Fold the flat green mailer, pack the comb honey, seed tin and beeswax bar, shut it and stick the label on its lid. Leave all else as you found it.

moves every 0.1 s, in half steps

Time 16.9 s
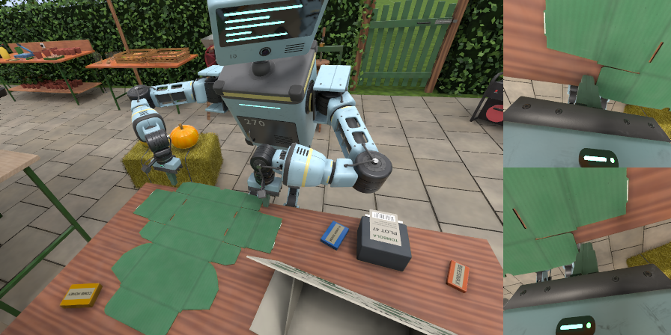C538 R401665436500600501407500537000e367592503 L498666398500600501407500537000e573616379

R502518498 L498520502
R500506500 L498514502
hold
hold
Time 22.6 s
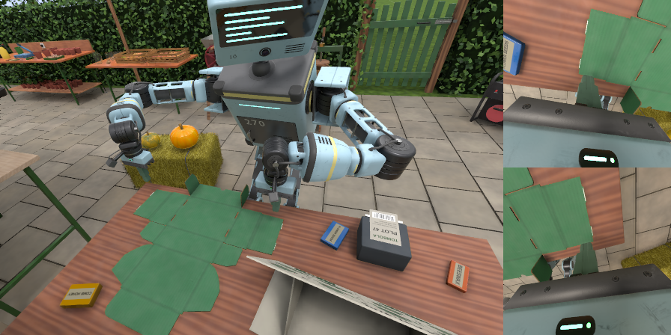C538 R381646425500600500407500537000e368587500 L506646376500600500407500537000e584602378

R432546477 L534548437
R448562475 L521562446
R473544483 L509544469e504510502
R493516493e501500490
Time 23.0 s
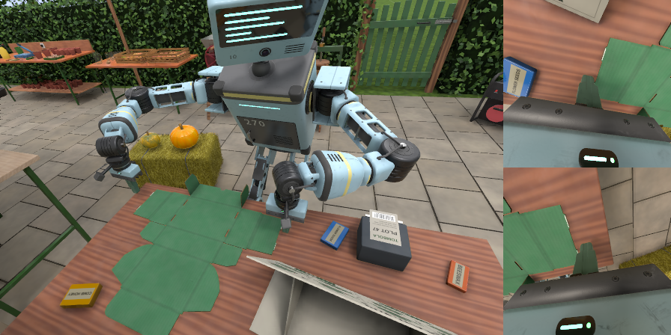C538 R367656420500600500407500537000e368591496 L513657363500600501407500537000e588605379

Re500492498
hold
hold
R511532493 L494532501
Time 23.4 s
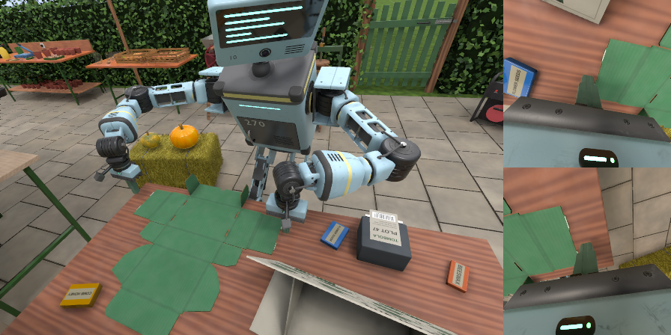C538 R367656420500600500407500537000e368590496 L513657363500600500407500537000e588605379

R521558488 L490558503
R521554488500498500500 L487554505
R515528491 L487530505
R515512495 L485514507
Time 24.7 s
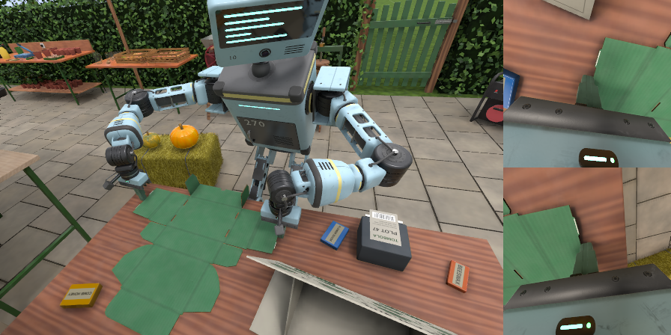C538 R373663417500600500407500537000e369593492 L509664364500600500407500537000e584609379

R515452493495500489500 L487450507505500513500e508478499
R519452494495500487500 L481452506505500513500e504482498
R523454492495498485500 L477454508505500513500
R527454489495498487500 L473454511505500513500
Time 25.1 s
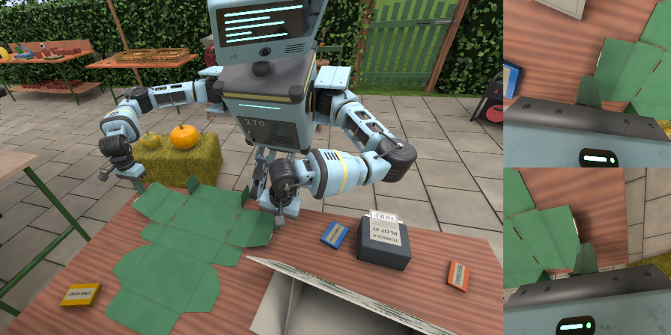C538 R376653416508600497407509537000e369590494 L506653365492600503407492536000e585605379

R531458487495500487500 L469456513505500513500
R529466489497500488500 L471464511505500513500
R506492499498498496500 L494492503502500504500
R481522506502498504500 L519522494498500496500
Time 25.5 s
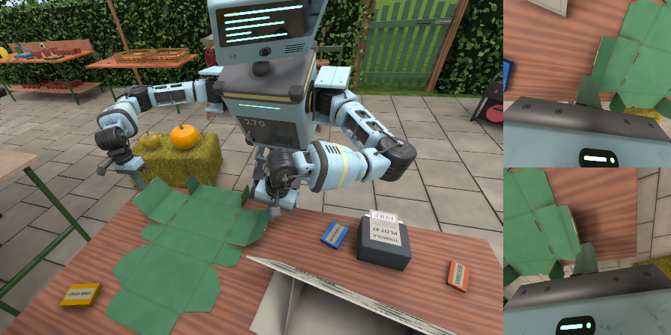C538 R381647414514599494408515536000e369588494 L501647367486599505408485536000e584604378

R467538513503500510500 L533538487497500490500
R463538511505500513500 L536538483495500487500
R468530497505500513500 L522530476495500487500
R476520476505500513500e507498465 L501520466495500489500
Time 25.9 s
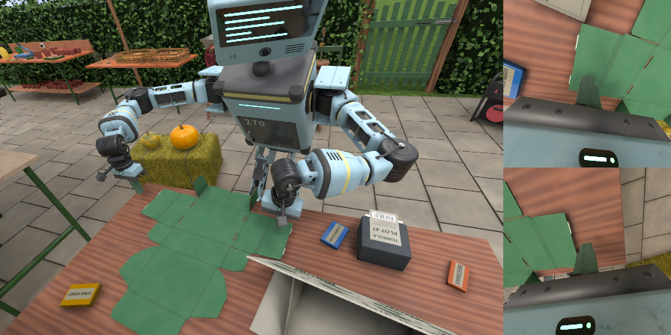C538 R374654416507600497407508536000e369591493 L508654364493600503407493536000e586606379

R492504441503500508500e518492435 L466504451497500492500e445490487
R506488414501500506500e528492412 L437490442499500494500
R515482401e537494401 L420480436
R519492405502500504500e546498400 L421494444498500496500
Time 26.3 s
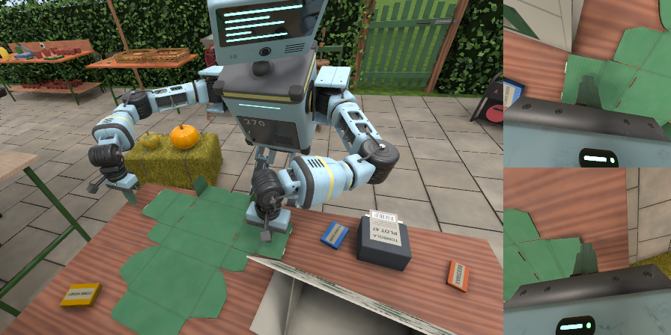C538 R374653400501600500407501536000e375589476 L497654352499600501407499536000e570603376

R530506416 L422508458
R538524433 L426524477
R527526464 L455526492
R509508489
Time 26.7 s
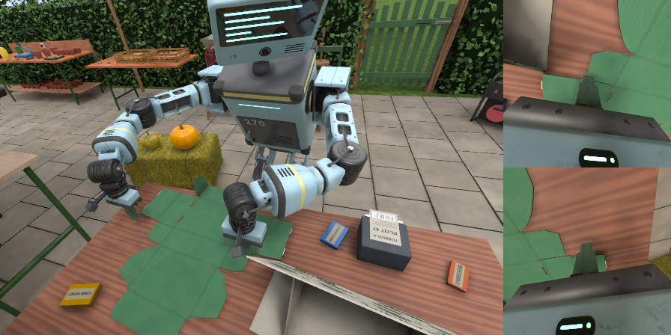C538 R380656386500600500407500536000e383591461 L483656346501600500407500536000e552604377

hold
L500500502
hold
hold
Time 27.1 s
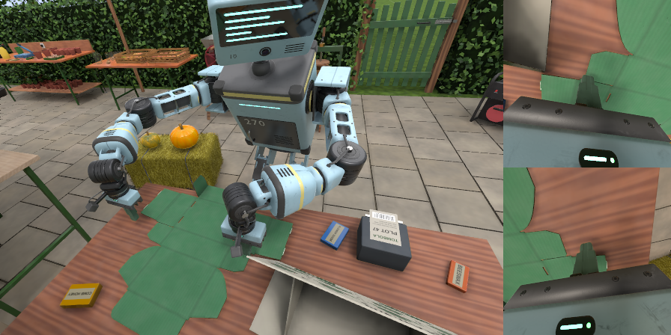C538 R380656385500600500407500536000e383591462 L482657346500600500407500536000e553604377

hold
L498502500
hold
hold
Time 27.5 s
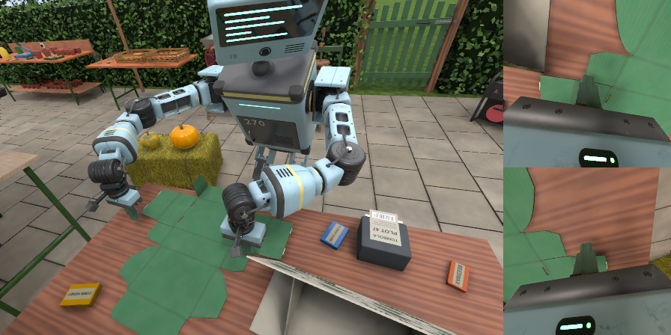C538 R380656385500600500407500536000e383591462 L482657346500600500407500536000e552604377

hold
R500504504500502500500 L511512495495502487500
R497510510500504500500 L519524490490504473500
R495512514 L519528488487504469500
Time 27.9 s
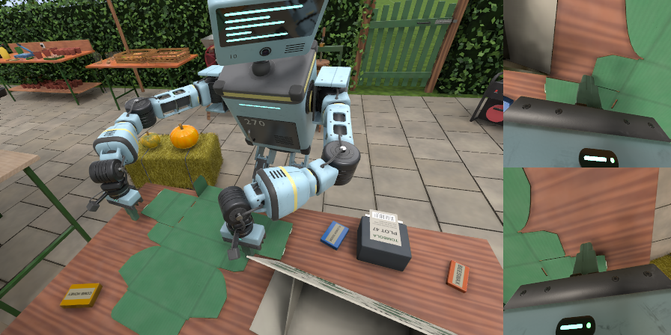C538 R380658387500600500408500538000e382592463 L485660344513599495408514537000e549604378

R497512514500502500500 L517526488489504471500
R499510508500502500500 L511524493492502481500
R500510504 L502524500
R500508500 L491520505500500502500
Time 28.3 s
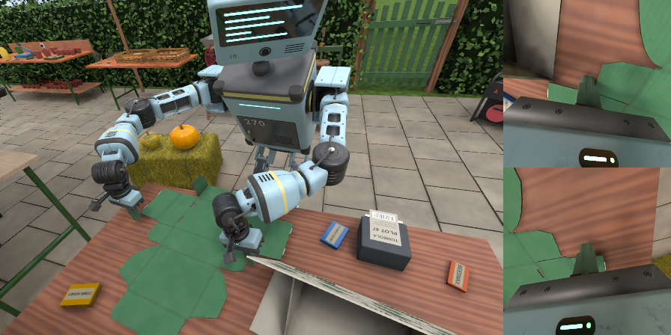C538 R379660388500600500408500539000e381593464 L486666343523597490411525538000e544605379

R500508500 L483514506503500508500
R500510498 L475508510507500515500
R500512498 L469508513508502517500
R500512498 L464508515508502519500
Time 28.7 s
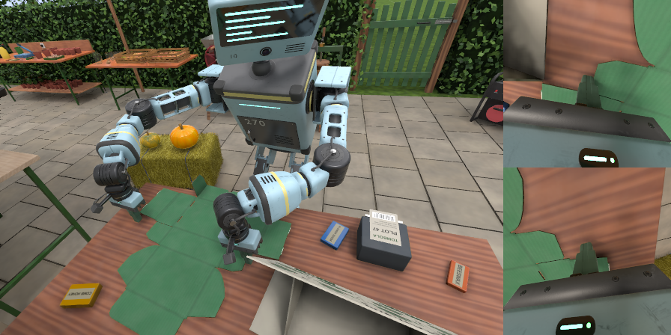C538 R380662388500600500408500539000e381594464 L482666344515599494409516538000e544606380

R500510500 L462508517510502521500
R500512500 L464508517510500521500e506508499
R500510500 L468508515508500519500
R500508500 L477506512507502513500
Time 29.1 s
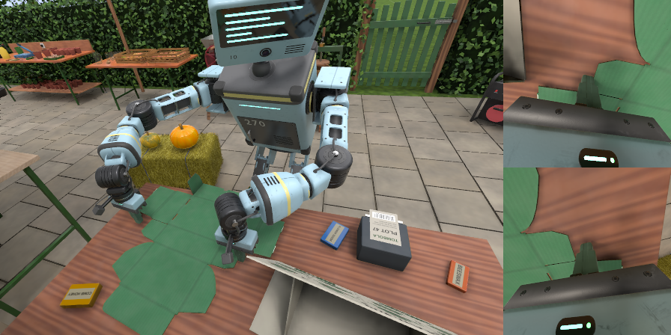C538 R380664388500600500408500539000e381595464 L476667347502600499408502539000e545608379

R498502498
hold
hold
R506506501500502500500 L498506502
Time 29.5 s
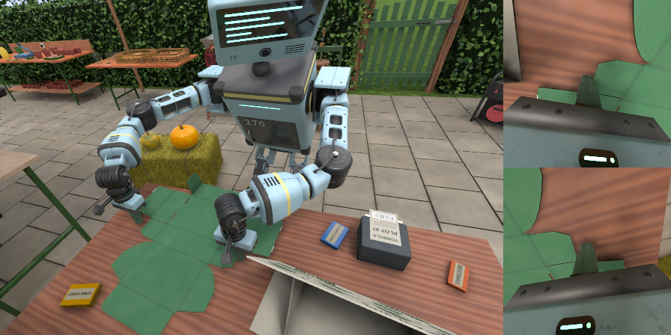C538 R380664388500600500408500539000e381595464 L476667347501600500408501539000e545608379

R514512501 L500506498500502502500
R516514500500502500500 L500506498500504502500
R516510498500502500500 L500506496
R515506495 L498506498
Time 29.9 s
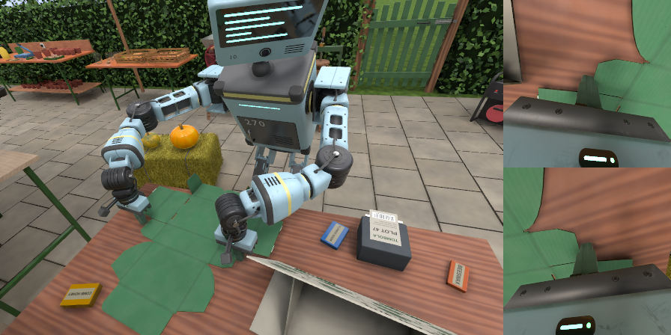C538 R383666388500600500409500541000e382596463 L476667347501600500409501541000e546608379

R513502493 L494506499
R511502495
hold
R504502496500500498500
hold
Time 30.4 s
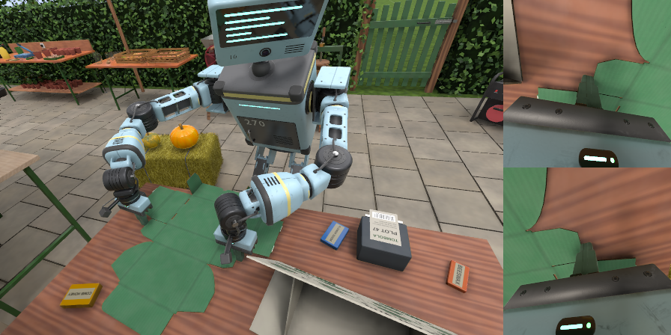C538 R384666388499600500409499541000e382596463 L476667347501600499409501540000e545608379

hold
R504492496 L494498499
R505482494 L492486497
R507470493 L490470499
R513462495 L487460505
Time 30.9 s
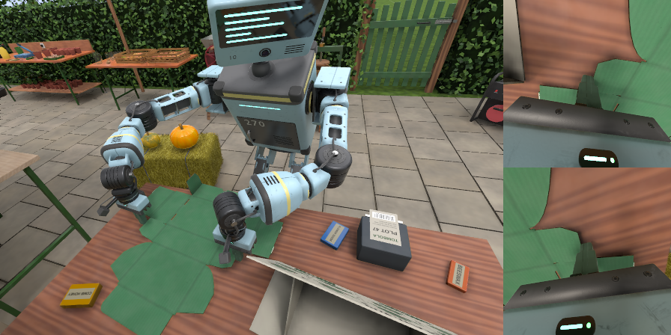C538 R384663387499600500409499541000e382594463 L475664346501600499409501541000e545607379

R519460494 L483458510
R517464492 L481464510
R500492500 L500492502
R481522508 L519520492
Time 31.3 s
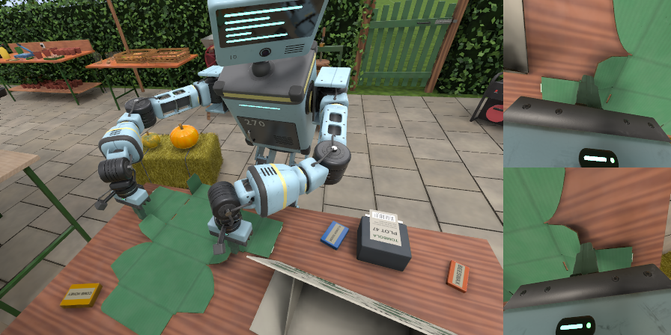C538 R386657386500600500409500541000e382592462 L474658348501600499409501541000e544604379

R479542508 L519540490
R492544503e502512496 L508544497
R502530498e505506494 L498532502
R508510497 L492510503
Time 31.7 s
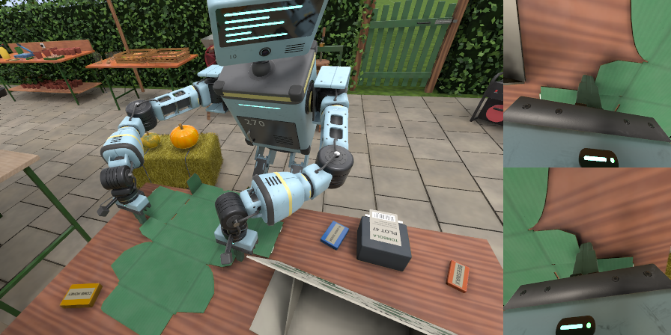C538 R384665387500600500409500541000e382595463 L476666346500600500409500541000e546608379

R513486495498500496500 L487484505502500504500
R515464493497500492500 L483462506505500509500
R523456490495500489500 L477456510505500511500e498476496
R529460489495500489500 L471460513505500511500e496482500
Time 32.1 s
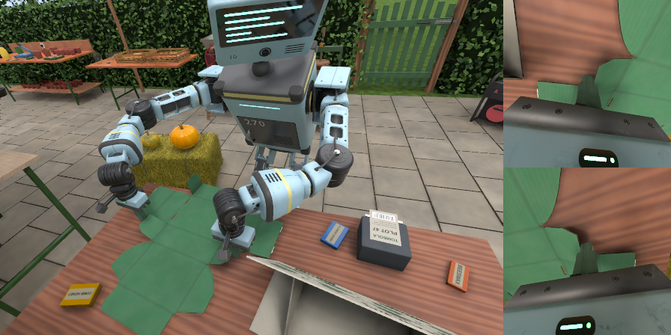C538 R387660386504600498409505541000e382593463 L473660347496600502409495541000e545606379

R536466485495500489500 L464466517505500513500e492490501
R540472482495500487500 L460472518507500513500
R544480480495498485500 L456480520507500513500
R544484482495498485500 L456482520505500513500
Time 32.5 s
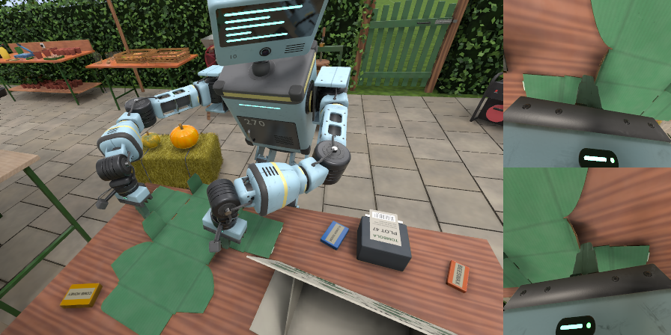C538 R395653382513599494410514541000e383591462 L465654351487599506409486540000e542604379

R544492482495500487500 L456492520505500513500
R546500480495500489500 L456500520505500513500
R542512482495500489500 L458512518505500511500
R540522482497500492500 L460522516503500508500
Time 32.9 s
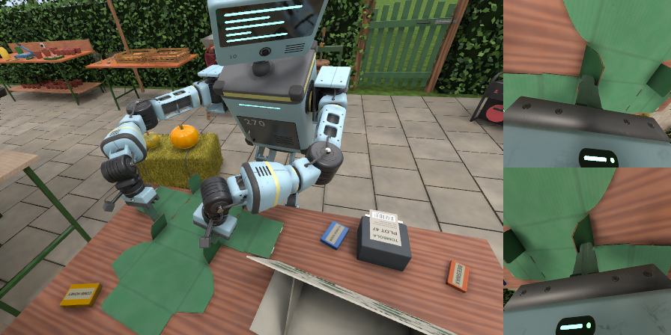C538 R404653378521597490411523540000e384593460 L456654355479597510411476540000e538606381

R534530485498500496500 L466530515502500504500
R529534487498500498500 L473536513
R521540492 L479540510
R515540493 L483540506
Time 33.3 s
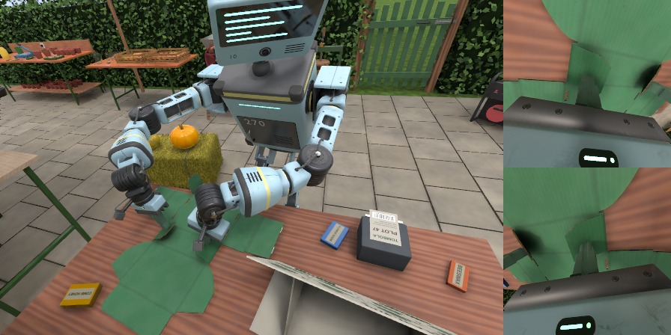C538 R411660376524597489412526539000e387598457 L449661358477597511412474540000e533610384

R508528497 L492528503
R502514498 L498512500
L500504500
R496498502 L502498498
